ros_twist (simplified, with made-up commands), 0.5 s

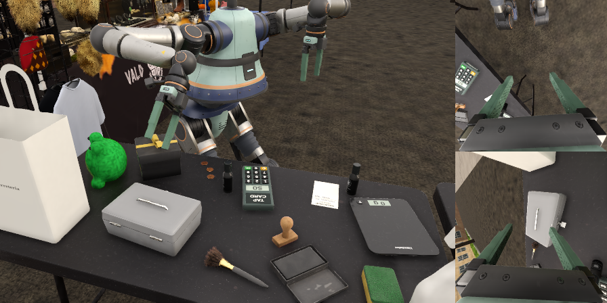R 328 -591 216, 25 -66 -71, -23 67 -70, 80. L 385 47 259, 0 0 -100, 0 100 0, 80. Camera 1018 -1052 645, -60 63 -50, 72 69 0

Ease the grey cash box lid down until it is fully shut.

finished: true
